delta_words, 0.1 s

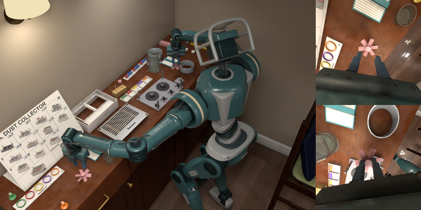R 71 1248 1660, 0 100 -1, 99 0 -12, 21. L -414 1267 913, 0 100 1, 94 0 -33, 39. Base. Camera 1359, -2 70 72, 100 4 0

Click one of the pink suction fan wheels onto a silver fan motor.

R left 35 down 1 near 40 tipaway 0 close 20 L right 0 B500500500
